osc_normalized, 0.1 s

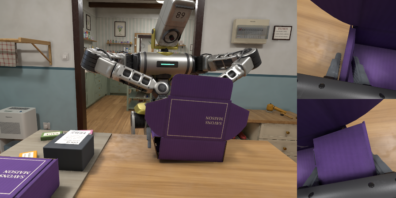R 490 -115 44, 46 -5 -89, -10 -99 0, 82. L 513 96 32, 55 7 -83, -11 -98 -16, 26. Base. Camera 1132 -299 355, -96 19 -21, 19 98 3

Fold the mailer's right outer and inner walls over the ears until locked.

[-0.002, -0.003, 0.009, -0.063, -0.047, 0.007, 0.17, 0.000, 0.000, 0.000, 0.000, 0.000, 0.000, 0.55, 0.000, 0.000, 0.000]
